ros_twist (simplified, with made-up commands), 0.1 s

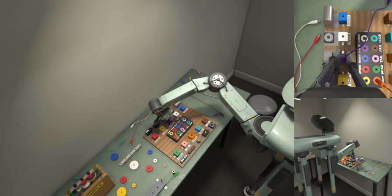R 738 113 67, 0 -42 -91, -100 1 0, 11. Base. Camera 209 680 1129, 53 -42 -73, -72 -68 -14

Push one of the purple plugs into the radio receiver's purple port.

twist: {linear: {x: 0.001, y: 0.005, z: 0.025}, angular: {x: 0.00, y: 0.00, z: 0.00}}
gripper: {position: 0.022}
cmd_vel: {linear: {x: 0.000, y: 0.000}, angular: {z: 0.00}}
